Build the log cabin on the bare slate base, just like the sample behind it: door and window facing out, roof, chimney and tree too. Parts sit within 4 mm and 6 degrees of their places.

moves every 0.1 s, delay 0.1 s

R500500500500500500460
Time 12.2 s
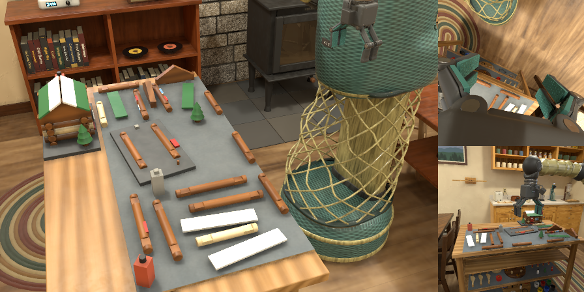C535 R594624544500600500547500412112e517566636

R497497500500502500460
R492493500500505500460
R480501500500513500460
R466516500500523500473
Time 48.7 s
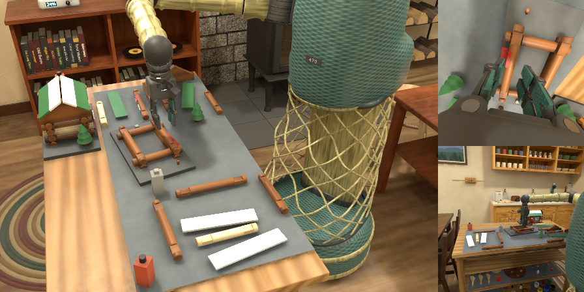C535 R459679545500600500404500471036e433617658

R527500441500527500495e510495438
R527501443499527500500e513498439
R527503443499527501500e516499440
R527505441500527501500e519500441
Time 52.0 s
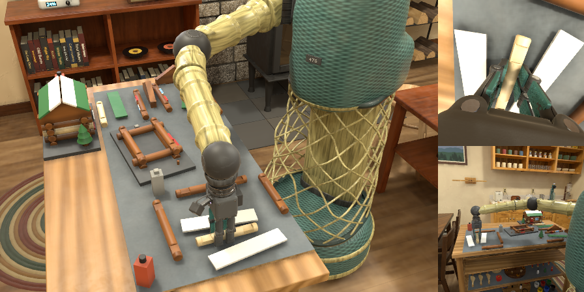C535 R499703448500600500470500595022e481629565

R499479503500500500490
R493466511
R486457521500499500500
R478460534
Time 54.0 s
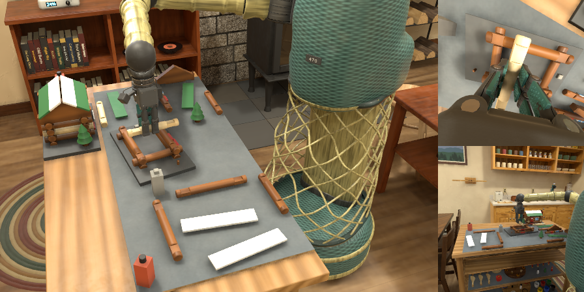C535 R442681546500600500458500591022e433616668

R472510545501498500500e501507546
R479509533e501508533
R488508520e501505519
R495506508
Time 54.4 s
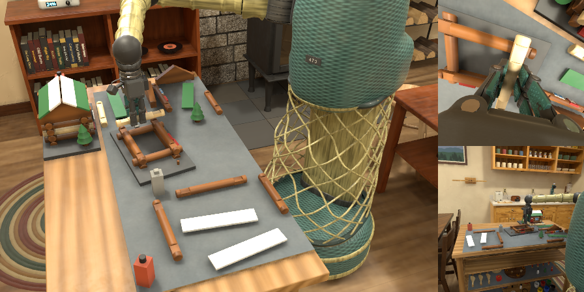C535 R431685563500600500456500590022e434619683

R499501501500499500500
hold
hold
R501506500
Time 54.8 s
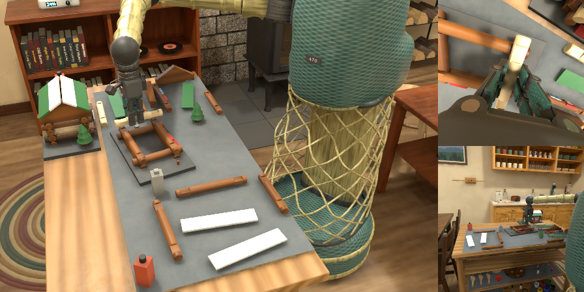C535 R430686565500600500456500590022e434619684

R501512500
R501512500
R501509500
R501508500
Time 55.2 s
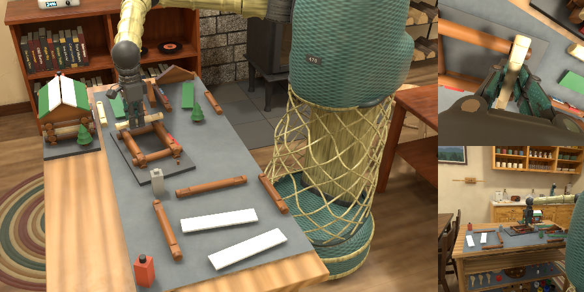C535 R430691565500600500456500590022e434621684

R501507500
R501504500
hold
hold
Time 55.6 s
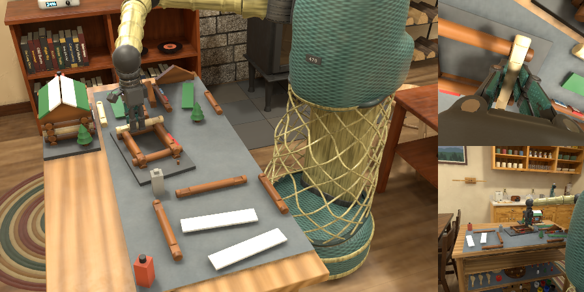C535 R431693565500600500456500590022e434621683

R500500500500501501513
hold
R501500499500500500500
R501500499
R500495500
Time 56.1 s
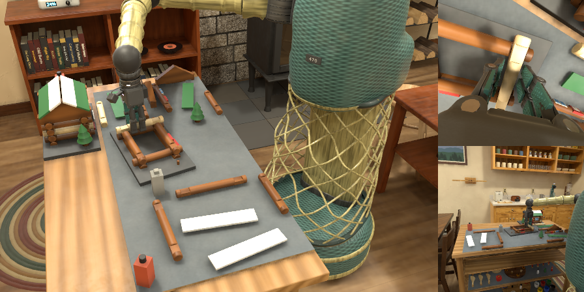C535 R431694565500600500456500590035e434621683

R501487500
R499476502500498500500
R496464505501494501500
R489463512502486502500e502491510
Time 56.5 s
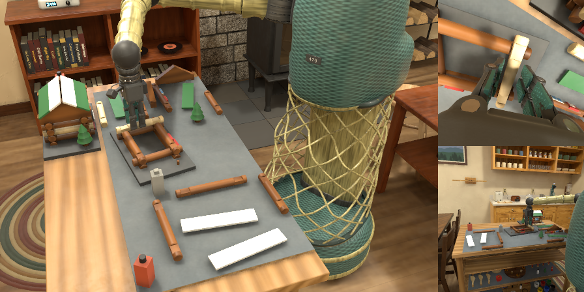C535 R430686565500600500454500589035e434617685

R480474523503475503500
R473489530505468503500
R471498531505466504500
R472504530504466505500
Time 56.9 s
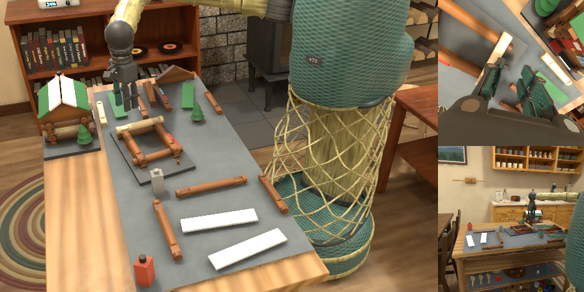C535 R422677575496600504428494569035e435616691

R473507531503466506500
R473510531502465506500
R472513531501465506500
R473514529500467506500e511512537
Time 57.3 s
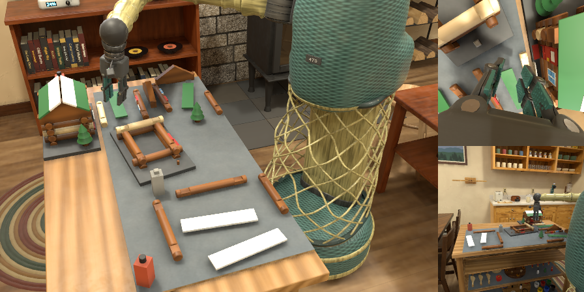C535 R409681590484599503403484516035e440619709

R476514527500470506500e511514534
R480514521500476505500
R486512513499484503500
R494509506499491501500
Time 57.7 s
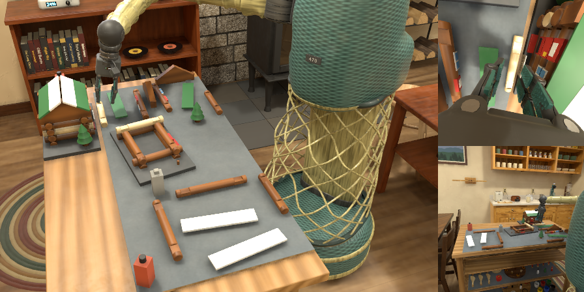C535 R399686601478597495405477478035e443623719

R498503502
hold
hold
hold
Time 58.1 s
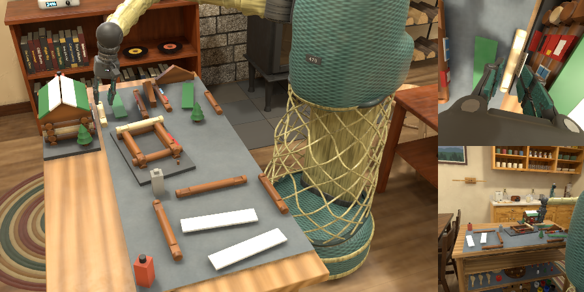C535 R397689602477597493407476471035e444624721

R499509499501500501500
R496519498
R495523498
R496522498
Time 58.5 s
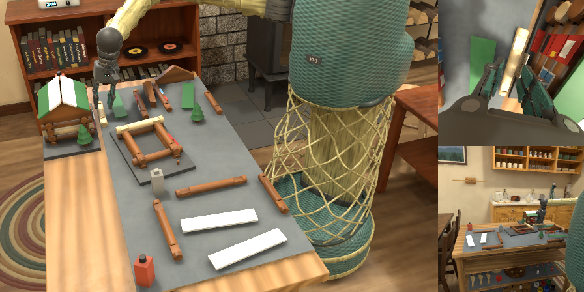C535 R396696602477597494407476471035e444625719

R497517499
R498511499
R499506499
R500501500500500500480
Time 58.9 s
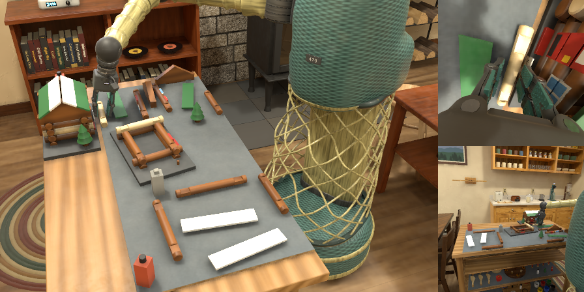C535 R395701601477597493407476471035e443626718

R501500500
hold
hold
R501498499
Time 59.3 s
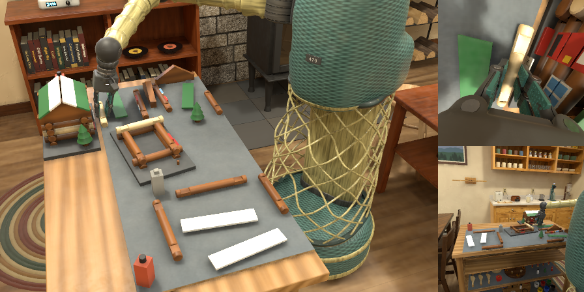C535 R395701602477597493407476471023e443626718

R503491499500501500500
R506482497500503500500
R514473487500508500490
R523469476500514500500
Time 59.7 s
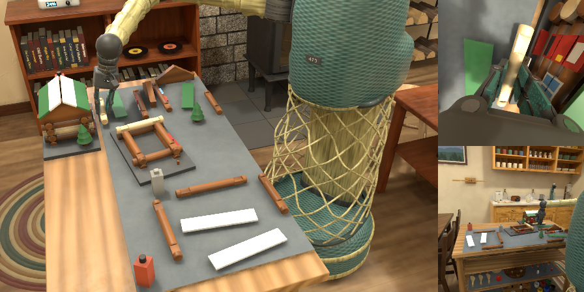C535 R397694599477597494406476477023e442624717

R532472464501520500500
R537476457500524500500e486491453
R539481453500526500500
R540487453500526500500
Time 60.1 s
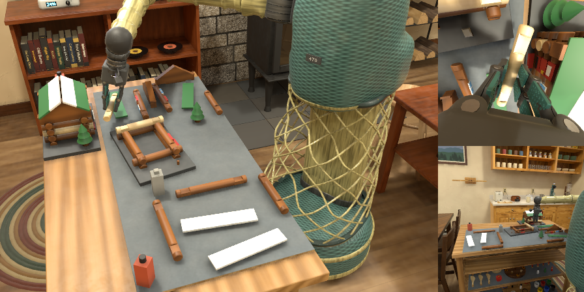C535 R412684581476597503404476510022e437619698

R540489452500527500500
R540491451500528500500
R540493451500528500500e497494437
R540495451500528500500e500498438
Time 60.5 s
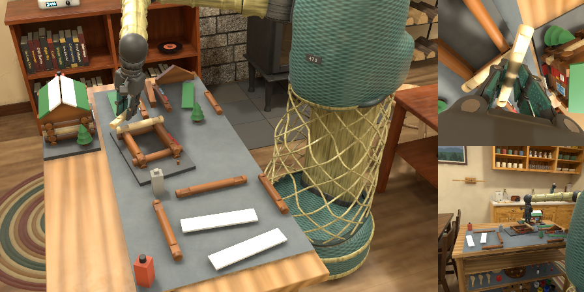C535 R429680559479597513417475549022e433614671

R539497451500528500500e504497437
R539499451499528500500e507497438
R537504455499526500500e508502446
R533508460499523500500e509505452
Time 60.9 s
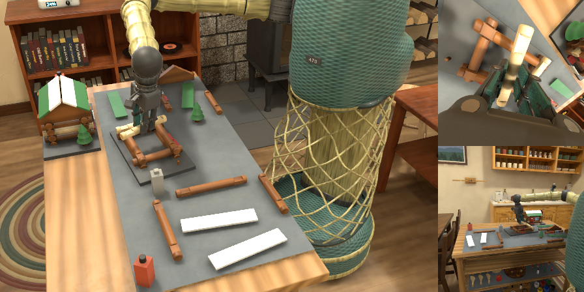C535 R444679540485597520440475576022e434614650

R522513473500515500500
R511513486500508500500
R504508495
R501502499499501500500
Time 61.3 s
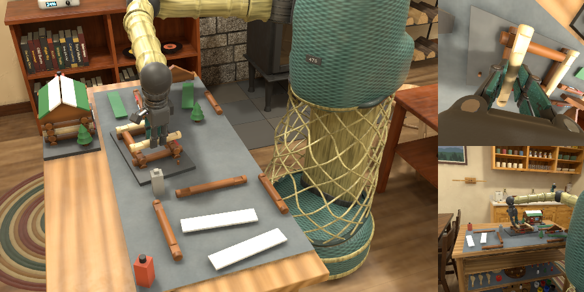C535 R452685529489597523457475587022e437616634

R501500500
hold
R500501500
R500506500
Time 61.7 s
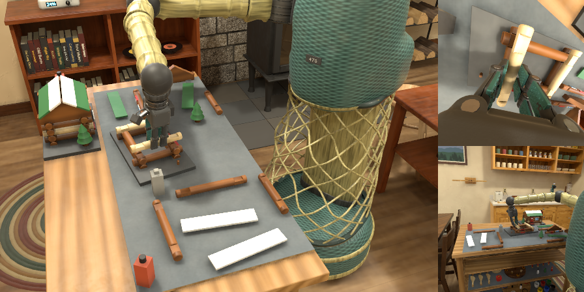C535 R452685529489597522457475587022e437616634

R501511500
R501511500
R501509500
R501508500
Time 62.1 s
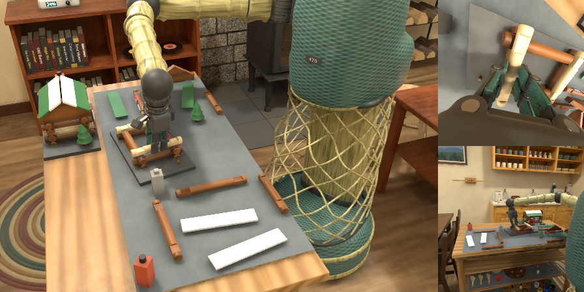C535 R452689529489597522457475587022e437618633

R500507500
R500504500
hold
hold
R501501500500500500513
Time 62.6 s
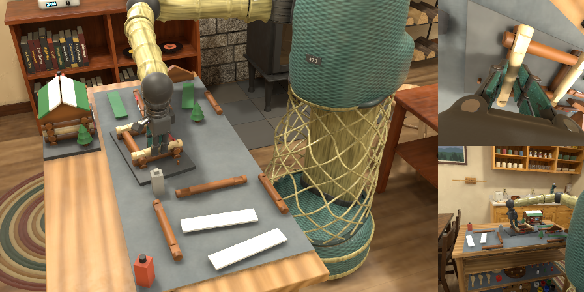C535 R452692529489597522457475587022e437619633

hold
hold
hold
R501494499
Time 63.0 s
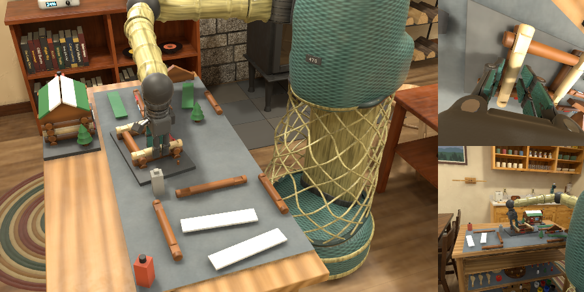C535 R452692529489597522457475587036e437619633

R502486497
R508477491499500500500
R519470483497501499500e504492489
R532475474495503498508
